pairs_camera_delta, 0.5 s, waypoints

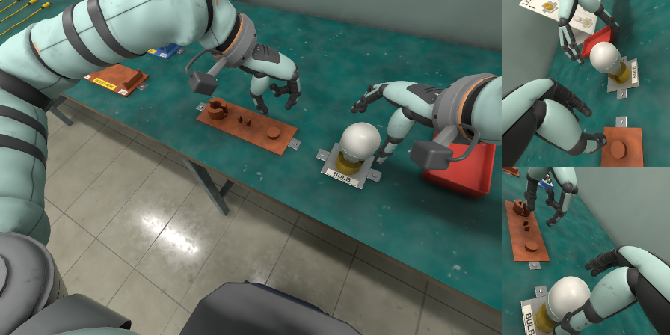R 180 -55 346, -10 40 91, -17 -91 38, 78, tips 13 -6 105, 18 85 105, 3 84 105. L 44 -104 390, 10 49 87, -98 19 1, 17, tips 12 -19 104, 13 -60 105, 6 -36 62. Base. Camera 411, -10 -48 -87

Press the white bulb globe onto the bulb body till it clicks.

R: position x=+7 y=+36 z=-67 rotation rx=+0.4 ry=+0.4 rz=-0.8 grip=+1 thumb thumb_x=+0 thumb_y=-1 thumb_z=+0 index index_x=+0 index_y=+0 index_z=+0 middle middle_x=+0 middle_y=+1 middle_z=+0 | L: position x=+0 y=+1 z=+0 grip=-1 thumb thumb_x=+0 thumb_y=+0 thumb_z=+0 index index_x=+0 index_y=+0 index_z=+0 middle middle_x=+0 middle_y=+0 middle_z=+0 | base forward=+0 left=+0 turn_left=+0.0
